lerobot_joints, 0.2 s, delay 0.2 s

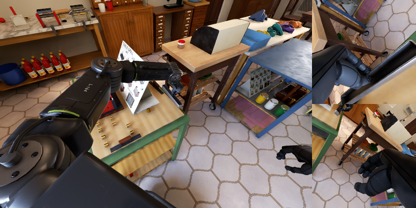R joints 109 86 -121 130 74 -38 14, 434 -261 214, 9 6 -99, 81 58 11, 18, tips 13 24 104, 20 55 106, 6 55 106, -8 34 55, -18 33 49. L joints 82 32 -102 67 74 -50 10, 649 214 108, -10 30 -95, -87 44 23, 0, tips 12 -31 104, 19 -42 105, 5 -43 105, -8 -34 48, -18 -35 43. Torso joints 733. Base. Head 29 49. Camera 122 38 640, 57 33 -75, 49 -87 0
{"right_j1.pos": 109.1, "right_j2.pos": 86.2, "right_j3.pos": -120.9, "right_j4.pos": 129.9, "right_j5.pos": 73.6, "right_j6.pos": -37.6, "right_j7.pos": 13.7, "right_grip.pos": 22, "right_thumb_x.pos": 12.5, "right_thumb_y.pos": 24.4, "right_thumb_z.pos": 104.3, "right_index_x.pos": 19.5, "right_index_y.pos": 54.9, "right_index_z.pos": 105.6, "right_middle_x.pos": 5.8, "right_middle_y.pos": 54.6, "right_middle_z.pos": 105.5, "right_ring_x.pos": -8.4, "right_ring_y.pos": 33.9, "right_ring_z.pos": 55.2, "right_little_x.pos": -18.2, "right_little_y.pos": 33.5, "right_little_z.pos": 49.2, "left_j1.pos": 82.4, "left_j2.pos": 32.3, "left_j3.pos": -102.5, "left_j4.pos": 66.5, "left_j5.pos": 73.6, "left_j6.pos": -50.5, "left_j7.pos": 10.5, "left_grip.pos": 0, "left_thumb_x.pos": 12.0, "left_thumb_y.pos": -31.2, "left_thumb_z.pos": 104.3, "left_index_x.pos": 19.3, "left_index_y.pos": -41.5, "left_index_z.pos": 105.3, "left_middle_x.pos": 5.3, "left_middle_y.pos": -43.5, "left_middle_z.pos": 104.8, "left_ring_x.pos": -8.2, "left_ring_y.pos": -34.2, "left_ring_z.pos": 48.3, "left_little_x.pos": -18.1, "left_little_y.pos": -34.5, "left_little_z.pos": 43.1, "t1.pos": 732.7, "forward.pos": 0.0, "left.pos": 0.0, "turn_left.pos": 0.0, "pan.pos": 29.5, "tilt.pos": 48.7}

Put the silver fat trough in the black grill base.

{"right_j1.pos": 109.1, "right_j2.pos": 86.2, "right_j3.pos": -120.9, "right_j4.pos": 129.9, "right_j5.pos": 73.5, "right_j6.pos": -37.6, "right_j7.pos": 13.8, "right_grip.pos": 22, "right_thumb_x.pos": 12.6, "right_thumb_y.pos": 24.3, "right_thumb_z.pos": 104.3, "right_index_x.pos": 19.5, "right_index_y.pos": 55.0, "right_index_z.pos": 105.6, "right_middle_x.pos": 5.8, "right_middle_y.pos": 54.0, "right_middle_z.pos": 105.5, "right_ring_x.pos": -8.4, "right_ring_y.pos": 33.8, "right_ring_z.pos": 54.4, "right_little_x.pos": -18.4, "right_little_y.pos": 33.7, "right_little_z.pos": 48.5, "left_j1.pos": 89.3, "left_j2.pos": 35.3, "left_j3.pos": -99.1, "left_j4.pos": 71.9, "left_j5.pos": 76.6, "left_j6.pos": -59.4, "left_j7.pos": 9.4, "left_grip.pos": 0, "left_thumb_x.pos": 14.2, "left_thumb_y.pos": -43.2, "left_thumb_z.pos": 100.2, "left_index_x.pos": 18.4, "left_index_y.pos": -38.2, "left_index_z.pos": 103.5, "left_middle_x.pos": 4.9, "left_middle_y.pos": -39.0, "left_middle_z.pos": 102.7, "left_ring_x.pos": -8.1, "left_ring_y.pos": -35.9, "left_ring_z.pos": 46.9, "left_little_x.pos": -17.8, "left_little_y.pos": -34.4, "left_little_z.pos": 43.0, "t1.pos": 732.7, "forward.pos": -0.1, "left.pos": 0.0, "turn_left.pos": 0.0, "pan.pos": 29.5, "tilt.pos": 48.7}
